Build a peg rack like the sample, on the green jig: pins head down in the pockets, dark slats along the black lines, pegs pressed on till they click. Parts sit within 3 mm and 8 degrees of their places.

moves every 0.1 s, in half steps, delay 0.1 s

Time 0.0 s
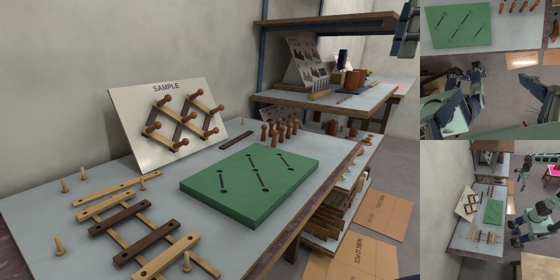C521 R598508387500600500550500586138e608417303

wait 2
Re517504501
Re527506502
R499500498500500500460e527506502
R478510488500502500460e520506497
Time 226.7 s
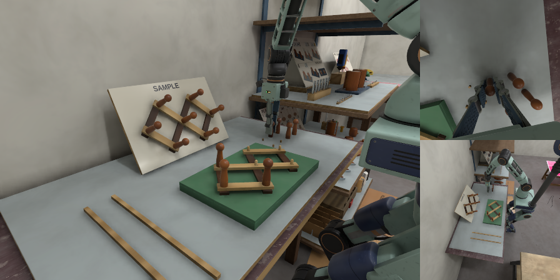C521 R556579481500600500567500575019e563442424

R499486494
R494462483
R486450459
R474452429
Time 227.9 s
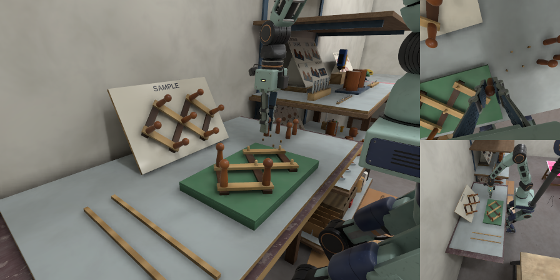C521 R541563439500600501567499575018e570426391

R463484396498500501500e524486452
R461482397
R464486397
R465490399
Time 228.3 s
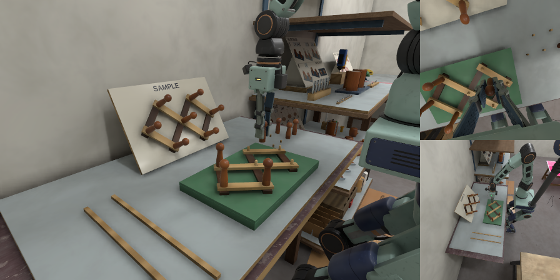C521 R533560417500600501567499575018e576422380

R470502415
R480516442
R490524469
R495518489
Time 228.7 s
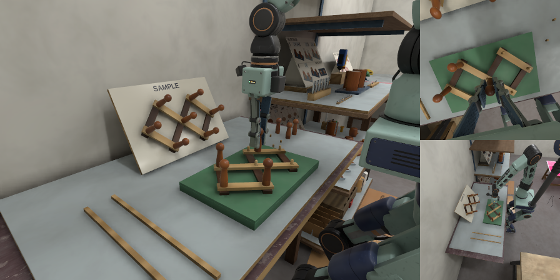C521 R527560399500600501567499575018e576423373

R499510498
R501506502
hold
R500500500
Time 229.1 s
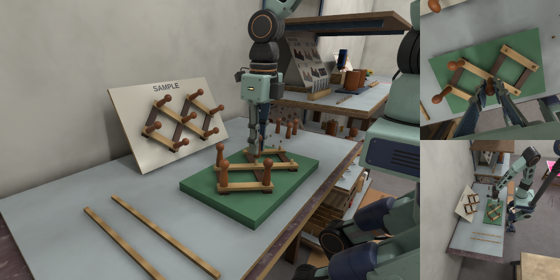C521 R527563398500600501567500575018e574424372

hold
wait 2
R499504498
R499508498
R500512500
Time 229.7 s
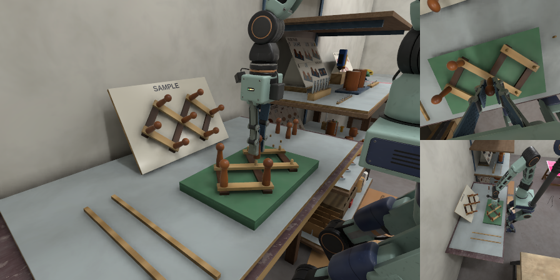C521 R527564397500600501567500575018e573424372

R500512500
R500512500
R500512500
R500508500
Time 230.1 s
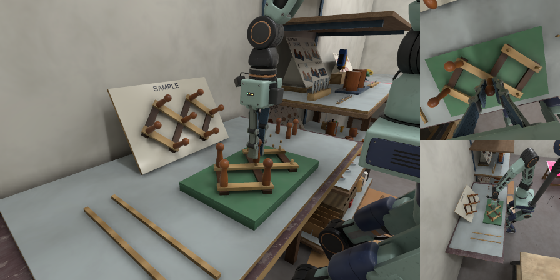C521 R526566397500600501567499575018e571425372

hold
hold
R500508500
R500514500
R500518500
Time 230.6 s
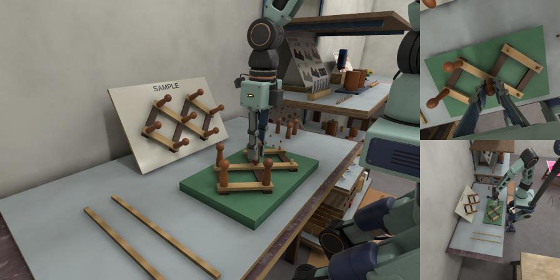C521 R526567397500600501567500575018e570426372

R501518502
R500516500
hold
hold
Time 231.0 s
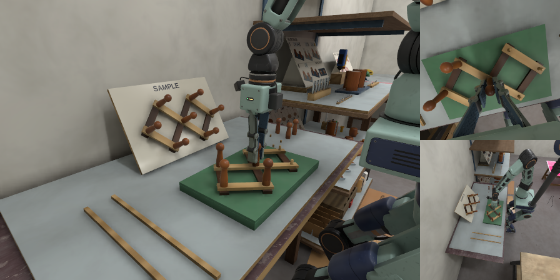C521 R526569397500600500567500575018e568426373

R502502499
R502496499
R500494500
R500494500
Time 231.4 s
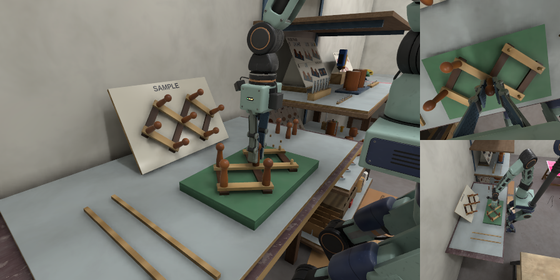C521 R527569397500600501566500575018e569426373

hold
hold
hold
R500502500
R500506500
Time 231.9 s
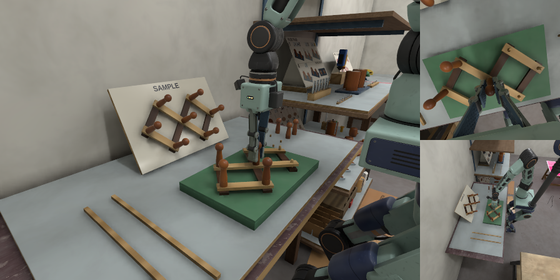C521 R526568397500600501567500575018e569426372

hold
hold
hold
R500500500500500500519
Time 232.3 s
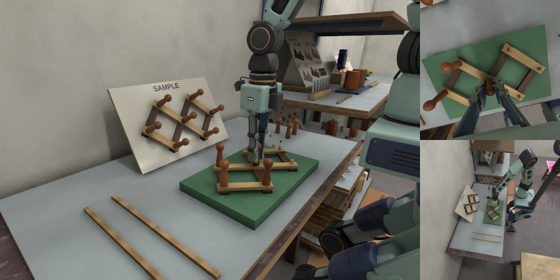C521 R527569397500600501567500575018e569426373

hold
hold
hold
R500496500
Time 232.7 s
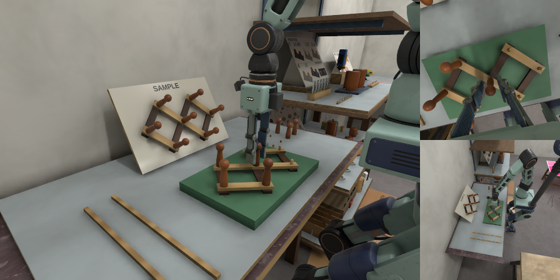C521 R527569397500600501567500575038e569426373

R500472500
R500444500
R499418498
R501404502
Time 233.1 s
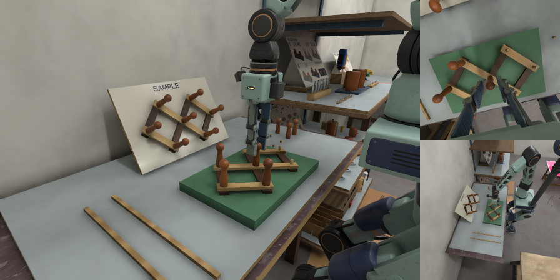C521 R527560397500600500567500575038e574423373

R511408521
R523420544
R538454568
R549486585
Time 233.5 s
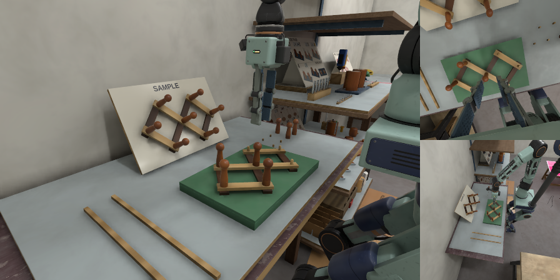C521 R530542404499600500566500575038e592417378

R556508593
R555518591
R554522594e476506508
R553522592e467508507
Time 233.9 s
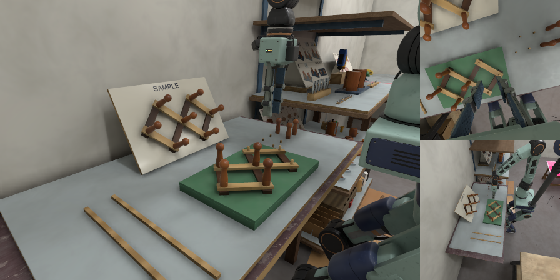C521 R542544423500600500566501575038e595416383

R553520592
R554520594
R553522592
R555522591
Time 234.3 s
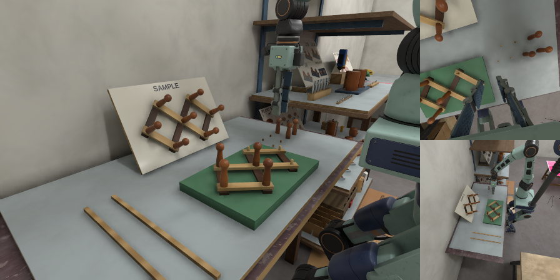C521 R553548442499600499567501575038e588418387

R553522592
R555524591
R555526591e457530560
R552526587502500499500e462532564
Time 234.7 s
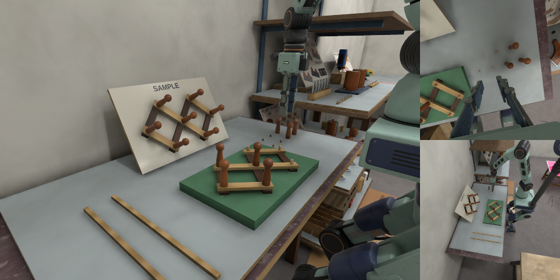C521 R565553462499600499567501575038e579423398

R541532573
R533538557
R519534531
R505526508
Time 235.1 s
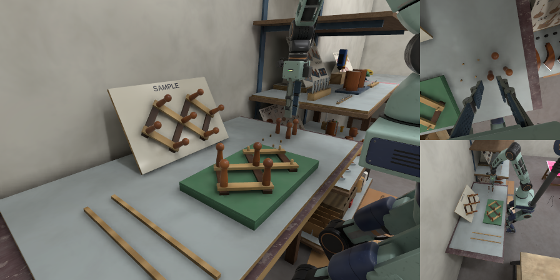C521 R573561476500600499567501575038e572430412

R500514500
R500506500
hold
hold
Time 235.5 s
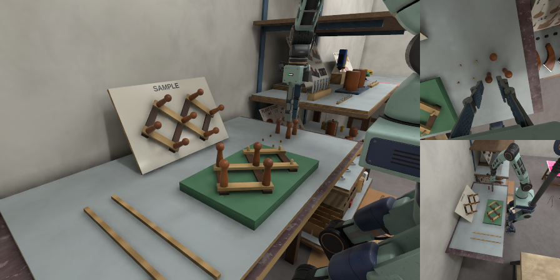C521 R574563476500600500567500575038e571432415

R494526499
R493554500
R496566500
R500560500
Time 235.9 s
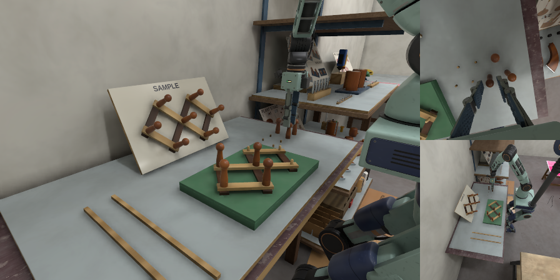C521 R573571476500600500567500575038e569434418

R499542498500500500500
R499522498
R500508500
hold
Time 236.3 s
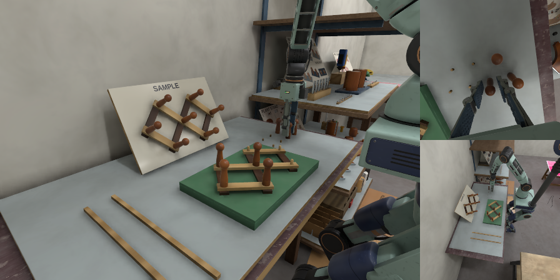C521 R572579476500600500567500575038e567439424

hold
hold
R500500500500500500462
hold
hold
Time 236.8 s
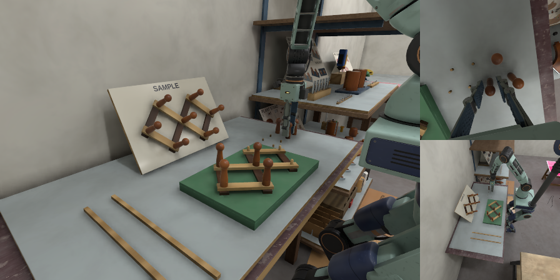C521 R572579476500600500567500575033e567439424

hold
hold
hold
R495486496
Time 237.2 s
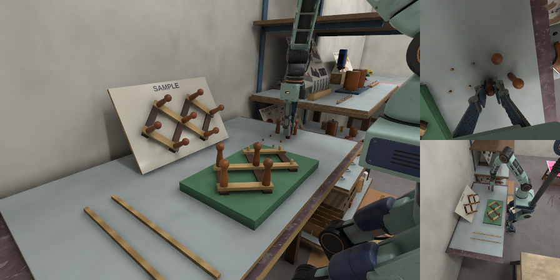C521 R572579476500600500567500575019e567439424

R490464488
R475450471e498472444
R453450447
R438460431
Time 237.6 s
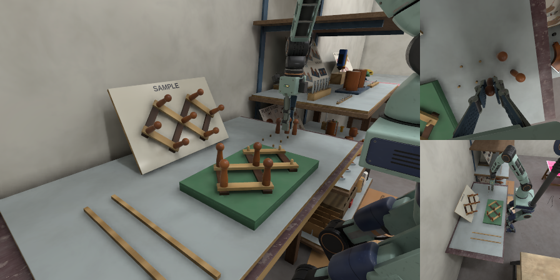C521 R568571472500600500567500574018e567435417

R433472424
R432478422
R431478420
R431478420
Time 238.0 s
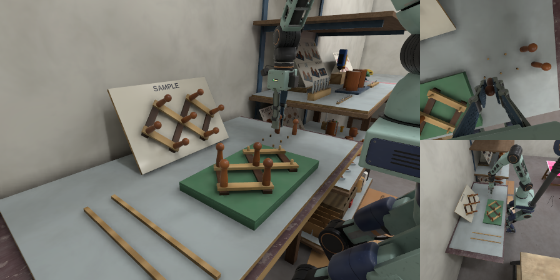C521 R554565456501600501567499575018e567429401

R431480420e501488438
R431482420e501492441
R431482420e505494447
R431484420e505496452
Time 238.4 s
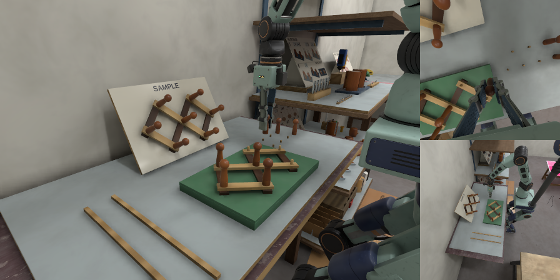C521 R539561438501600500567499575018e567427388

R433488424e500500458
R445500438e491506468
R465516458e484510482
R482522478e482510495
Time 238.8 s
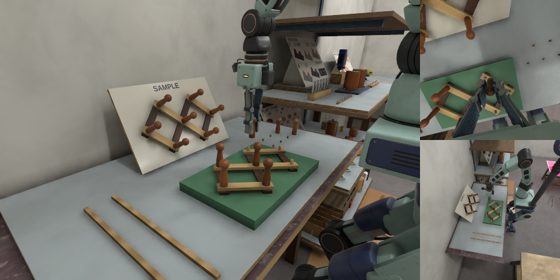C521 R526559424501600500567499575018e567427378

R493518493e488506500
R500510500e495504503
R501506502e498500501
Re498500501
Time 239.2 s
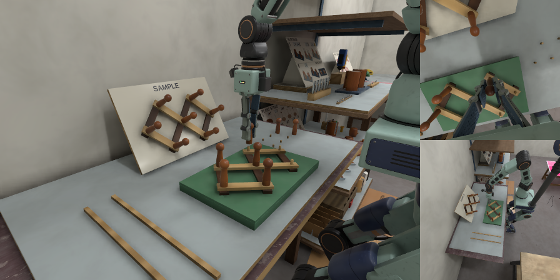C521 R525563422501600500567500574018e564429377

hold
hold
R499504498
R498510497
R499512498
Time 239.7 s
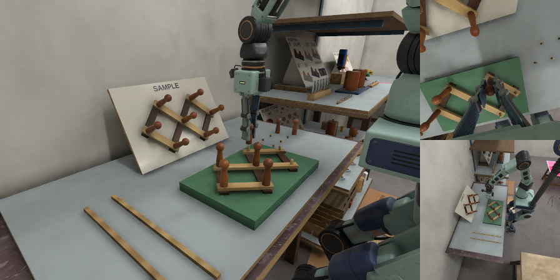C521 R525563422501600500567500575018e564429377

R500512500
R500512500
R500512500
R500508500
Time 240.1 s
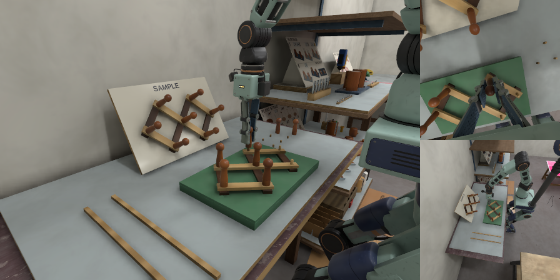C521 R525566422501600500567500575018e562430378

hold
hold
R500508500
R500514500
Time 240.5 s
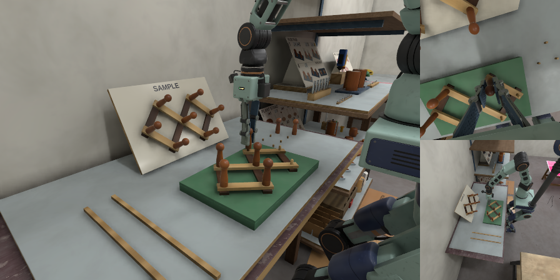C521 R525567422501600500567500575018e561431378

R500518500
R500520500
hold
hold
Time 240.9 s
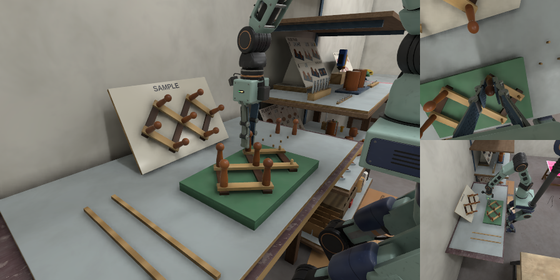C521 R525569422500600500567500575018e560432379

R502502499
R502494499
R500492500
hold
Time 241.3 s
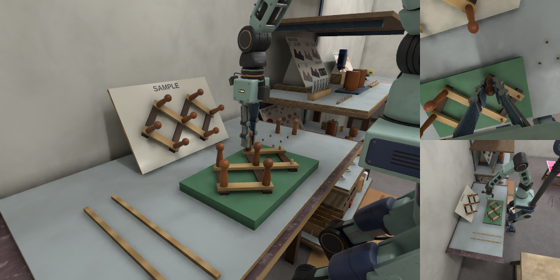C521 R525568422500600500567500574018e560431379

hold
R500498500
hold
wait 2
R500504500
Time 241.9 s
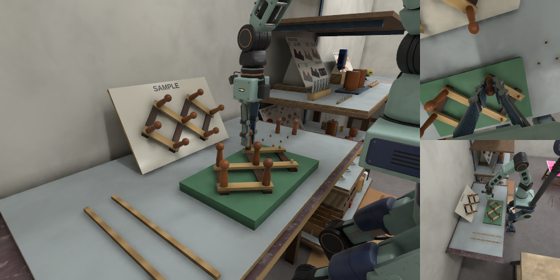C521 R525568422500600500567500575018e561431378

R500506500
hold
R500502500
hold
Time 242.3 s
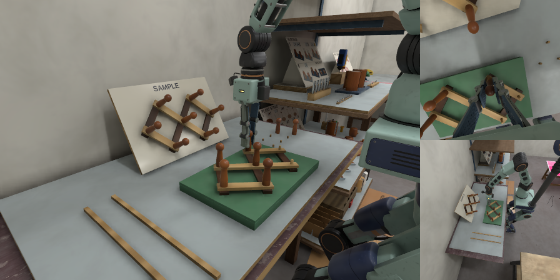C521 R525568422501600500567500575018e560431379

hold
hold
R500500500500500500519
hold
hold
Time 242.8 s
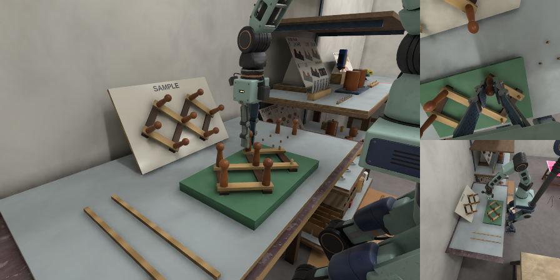C521 R525569422500600500567500575019e560431379

hold
hold
hold
R500484500
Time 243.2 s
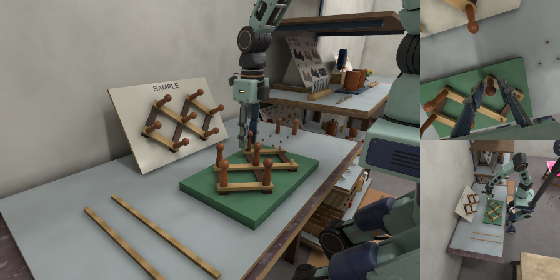C521 R525569422500600500567500575038e560431379

R500456500
R499428498
R499406498e564464481
R507404512500500500500e567464491
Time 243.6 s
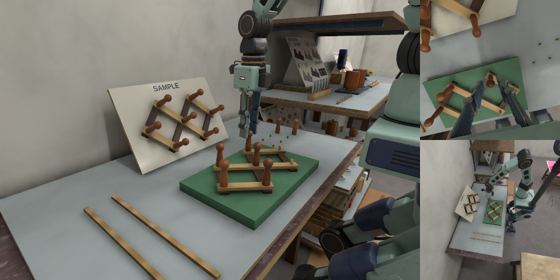C521 R525557422500600500567500575038e566427377

R518414533
R533440560
R547476579
R555504591
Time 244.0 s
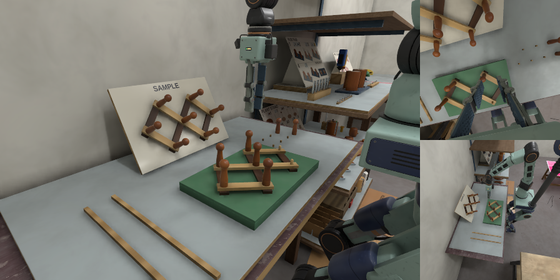C521 R530542431500600500567500575038e579421379

R557518594
R553522592e467516537
R554524589e464520541
R554524589e469520548
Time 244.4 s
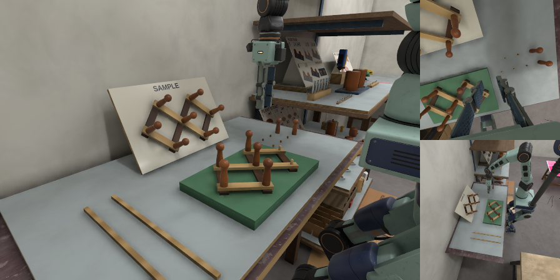C521 R542545450500600499567501575038e575423387

R555524591e471522556
R555526591
R555526591
R554526589
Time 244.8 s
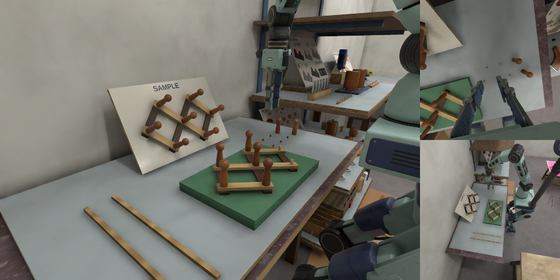C521 R554551470500600499567501575038e568428400

R554528589
R548532581e488536567
R540536567
R525536543
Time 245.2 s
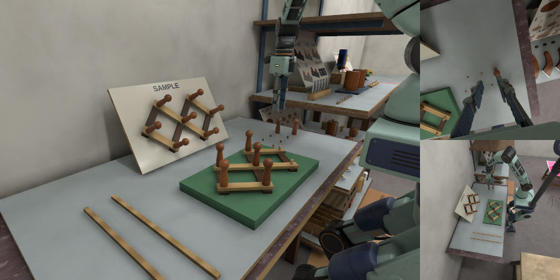C521 R564557488500600499567501575038e566436416

R513534520
R502522503
R499510498
hold
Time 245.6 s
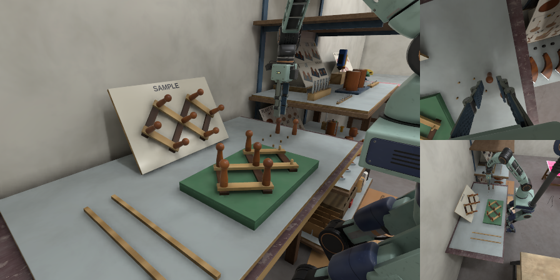C521 R567563492500600500567501575038e564440423

hold
hold
R497526499
R496554500
R497568499
